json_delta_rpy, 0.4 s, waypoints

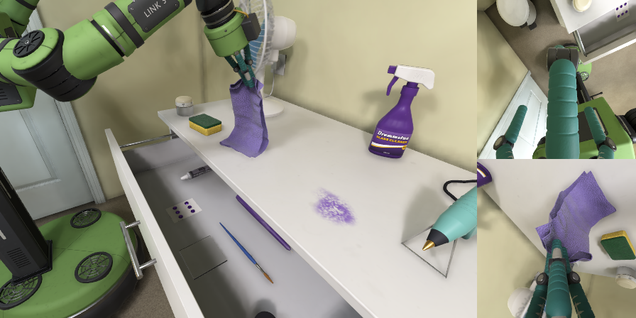R 581 -515 389, 53 2 -85, -85 -3 -53, 5. L 451 -30 561, 0 0 -100, 0 -100 0, 102. Camera 240 -963 515, 49 70 -52, 83 -56 3

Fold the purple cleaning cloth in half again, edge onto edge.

{"right": {"position": {"x": -4.8, "y": 1.0, "z": -3.3}, "rotation": {"roll": -0.1, "pitch": 2.6, "yaw": -7.0}, "grip": 0.00}, "left": {"position": {"x": 0.3, "y": -0.1, "z": -0.1}}}
